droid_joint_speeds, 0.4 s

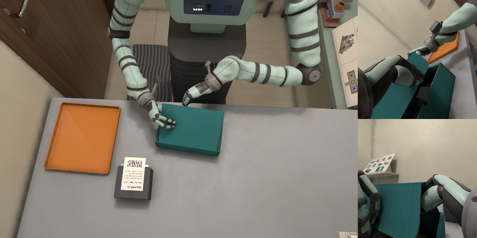R joints -2 27 -17 115 93 -16 -12, 431 -113 983, 38 85 -36, 80 -10 59, 5, tips 11 21 104, 18 36 103, 4 41 105. L joints 41 33 -69 127 11 -59 71, 346 -73 963, 33 -41 -85, -53 66 -53, 0, tips 11 -37 103, 19 -42 105, 3 -41 105. Torso joints 311. Base. Camera 695 -65 1779, -33 -3 -94, -6 100 -1

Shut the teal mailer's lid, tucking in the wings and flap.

[-0.07, -0.12, 0.04, -0.09, 0.66, -0.08, -0.79, 1.00, -0.014, 0.000, 0.001, -0.002, -0.019, -0.016, -0.005, 0.019, 0.023, -0.07, -0.01, -0.03, -0.03, -0.11, 0.05, 0.00, 1.00, 0.000, 0.003, -0.002, 0.000, 0.000, 0.000, 0.000, 0.000, 0.000, -0.001, 0.000, 0.000, 0.000]
